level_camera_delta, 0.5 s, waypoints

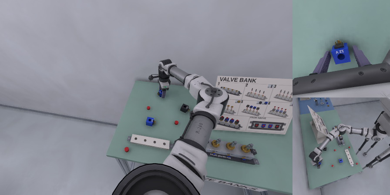R 113 594 614, 0 100 -1, -17 1 99, 60. Base. Camera 614, 0 72 69, 100 0 0

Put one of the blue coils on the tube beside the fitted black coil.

R500500500500500500468 B500500500
